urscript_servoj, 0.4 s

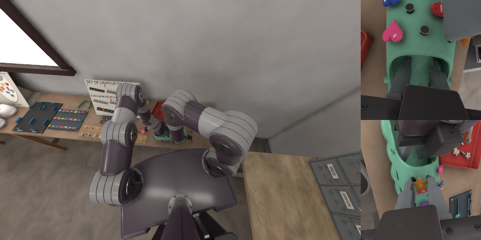R joints -40 13 73 98 29 -35 -67, 335 -37 131, 51 7 -86, 85 -20 49, 24. L joints -15 71 3 104 -96 -25 3, 376 7 51, -13 -40 -91, -95 30 0, 30. Torso joints 822. Base. Head -13 61. Camera 6 -15 900, 47 -11 -87, -23 -97 0
servoj([-0.7014, 0.2275, 1.2792, 1.7148, 0.4977, -0.6081, -1.1726]) # right
rq_move(191) # right
servoj([-0.2625, 1.2464, 0.0595, 1.8085, -1.6695, -0.4394, 0.0579]) # left
rq_move(173) # left
set_torso([0.822])
set_base([0.000, 0.000, 0.0000])
set_head([-0.2276, 1.0632])

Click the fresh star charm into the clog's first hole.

servoj([-0.7286, 0.2484, 1.2880, 1.6933, 0.5035, -0.6128, -1.1473]) # right
rq_move(255) # right
servoj([-0.2621, 1.2481, 0.0600, 1.8068, -1.6683, -0.4385, 0.0557]) # left
set_base([0.000, 0.000, 0.0004])
